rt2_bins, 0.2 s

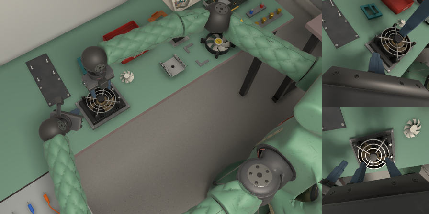R 726 388 920, 1 2 -100, -10 -100 -2, 56. L 738 507 874, 39 -60 -70, -84 -54 0, 0. Base. Camera 75 711 2127, 32 -33 -89, -68 -73 2

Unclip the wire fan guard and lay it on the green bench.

0 130 132 125 125 130 124 126 132 126 125 130 129 125 255 128 128 128
